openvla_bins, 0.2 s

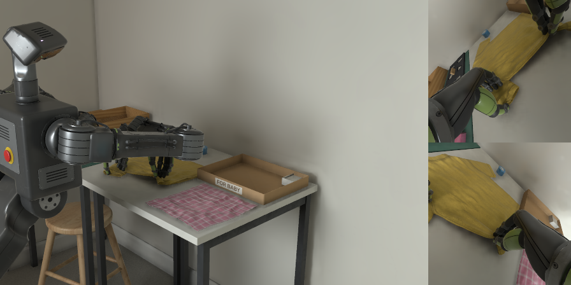R -200 111 1943, -4 95 31, 65 -21 73, 0, tips 16 38 125, 22 51 126, 6 48 126, -13 47 121, -28 49 109. L -371 101 2037, 0 94 33, -74 22 -63, 45, tips 15 -16 125, 21 -77 126, 4 -76 126, -13 -77 122, -27 -80 110. Base. Camera 753, 2 -95 -31

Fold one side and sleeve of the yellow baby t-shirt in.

128 128 128 128 128 128 1 128 128 128 128 128 128 128 128 128 128 128 128 128 128 128 129 128 129 128 128 128 93 128 126 128 128 130 128 128 131 128 128 131 128 128 130 128 128 128 128
